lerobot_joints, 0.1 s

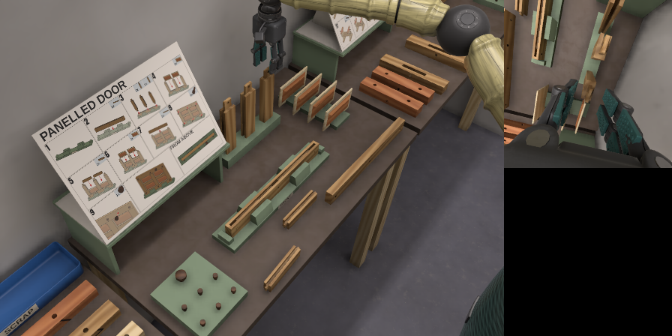R joints 116 31 56 55 -61 -88 -70, 962 -363 262, 0 0 -100, 100 -7 0, 46. Torso joints 561. Camera 285 661 1187, 38 -54 -75, -81 -58 0
{"j1.pos": 116.2, "j2.pos": 31.5, "j3.pos": 56.1, "j4.pos": 55.0, "j5.pos": -60.9, "j6.pos": -87.6, "j7.pos": -69.9, "grip.pos": 41, "t1.pos": 560.8}

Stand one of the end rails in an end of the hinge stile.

{"j1.pos": 115.3, "j2.pos": 31.9, "j3.pos": 55.3, "j4.pos": 56.3, "j5.pos": -60.9, "j6.pos": -85.7, "j7.pos": -69.5, "grip.pos": 41, "t1.pos": 560.7}
